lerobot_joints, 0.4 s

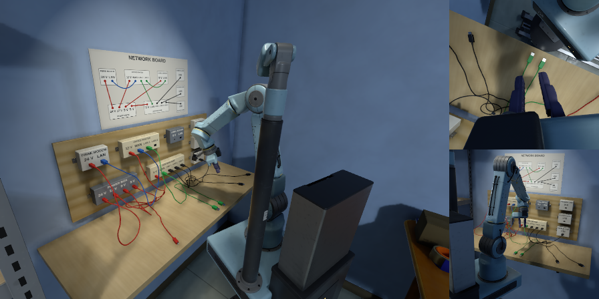R joints -8 8 14 124 -41 84 130, 352 61 1055, -23 -35 -91, -83 56 0, 22. Torso joints 505. Base. Camera -395 556 1496, 76 -54 -36, -56 -83 6
{"j1.pos": -7.8, "j2.pos": 7.8, "j3.pos": 14.2, "j4.pos": 123.5, "j5.pos": -40.6, "j6.pos": 83.9, "j7.pos": 130.3, "grip.pos": 30, "t1.pos": 504.9, "forward.pos": 0.0, "left.pos": 0.0, "turn_left.pos": 0.0}

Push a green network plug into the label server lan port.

{"j1.pos": -4.1, "j2.pos": 12.3, "j3.pos": 8.5, "j4.pos": 129.8, "j5.pos": -28.0, "j6.pos": 74.2, "j7.pos": 152.6, "grip.pos": 30, "t1.pos": 504.9, "forward.pos": 0.0, "left.pos": 0.1, "turn_left.pos": 0.0}
